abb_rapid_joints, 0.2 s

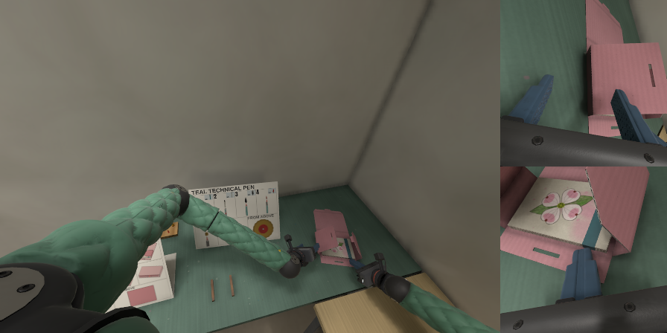R joints 27 58 -72 100 17 -12 -144, 665 -284 16, 60 50 -63, 64 -77 0, 0. L joints 54 25 -110 99 -23 -58 -34, 662 -86 45, 79 -38 -48, -2 -80 60, 70. Torso joints 919. Base. Camera 141 25 909, 73 25 -64, 33 -94 0
T_ROB_R: MoveAbsJ [27.1,57.7,-71.6,100.1,17.5,-12.1,-143.9], vmax, fine, tool0;
T_ROB_R: g_MoveTo 0.0;
T_ROB_L: MoveAbsJ [53.8,24.8,-110.5,99.4,-23.5,-57.6,-33.8], vmax, fine, tool0;
T_ROB_L: g_MoveTo 69.7;
Set_torso [919.2];
Set_base [0.0,0.0,0.0];

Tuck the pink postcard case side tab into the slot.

T_ROB_R: MoveAbsJ [27.8,57.3,-72.8,99.4,18.2,-12.6,-144.2], vmax, fine, tool0;
T_ROB_L: MoveAbsJ [53.8,23.9,-110.2,98.8,-22.9,-57.7,-34.2], vmax, fine, tool0;
Set_torso [918.3];
Set_base [0.1,-0.1,0.0];
